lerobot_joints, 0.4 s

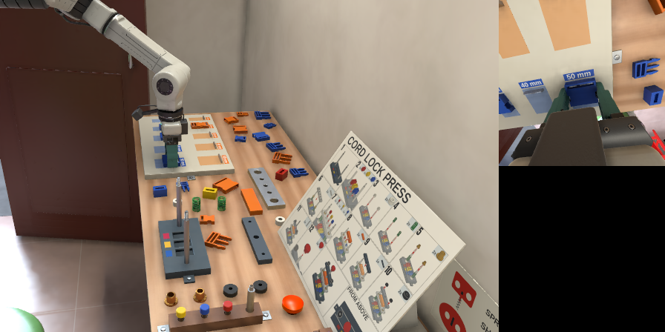R joints -84 79 127 101 -69 -57 -26, 624 204 31, 0 0 -100, -2 -100 0, 53. Torso joints 479. Base. Camera 492 -1038 681, 25 85 -47, 97 -25 6
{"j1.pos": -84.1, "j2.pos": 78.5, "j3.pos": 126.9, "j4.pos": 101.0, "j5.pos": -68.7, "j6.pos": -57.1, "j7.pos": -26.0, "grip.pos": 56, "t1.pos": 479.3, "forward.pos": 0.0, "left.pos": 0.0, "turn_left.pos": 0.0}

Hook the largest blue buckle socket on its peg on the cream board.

{"j1.pos": -84.1, "j2.pos": 78.5, "j3.pos": 126.9, "j4.pos": 100.9, "j5.pos": -68.7, "j6.pos": -57.2, "j7.pos": -26.0, "grip.pos": 72, "t1.pos": 479.3, "forward.pos": 0.0, "left.pos": 0.1, "turn_left.pos": 0.0}
